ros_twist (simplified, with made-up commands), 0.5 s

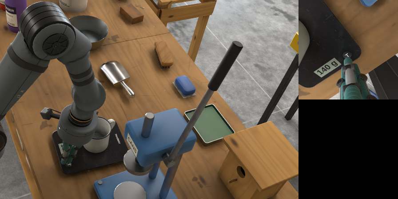R 430 -7 50, -15 8 -99, 0 -100 -9, 4. Camera 196 -655 1055, 42 56 -72, 88 -45 16

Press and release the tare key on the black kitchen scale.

twist: {linear: {x: 0.000, y: 0.000, z: 0.038}, angular: {x: 0.00, y: 0.00, z: 0.00}}
gripper: {position: 0.007}
